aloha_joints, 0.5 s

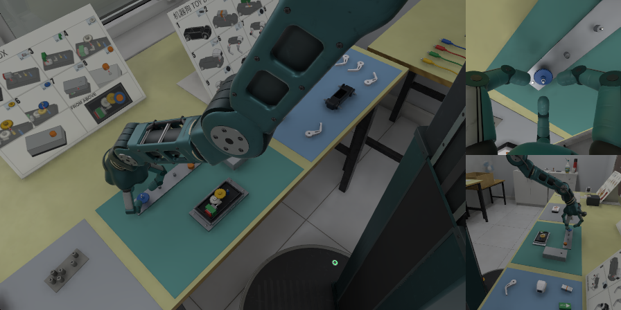R joints 23 18 45 -9 -24 -168, 471 -171 33, -1 0 -100, -88 47 0, 41, tips 0 -29 136, 25 15 136, -25 14 136. Torso joints 834. Base. Camera 197 265 745, 6 -61 -79, -100 -1 -7
[0.395, 0.319, 0.782, -0.155, -0.415, -2.928, 0.28, 0.000, -0.029, 0.136, 0.025, 0.015, 0.136, -0.025, 0.014, 0.136, 0.834, 0.000, 0.000, 0.000]

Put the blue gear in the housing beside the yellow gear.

[0.399, 0.360, 0.661, -0.181, -0.334, -2.898, 0.23, 0.000, -0.024, 0.136, 0.021, 0.013, 0.136, -0.021, 0.012, 0.136, 0.834, 0.000, 0.000, 0.000]
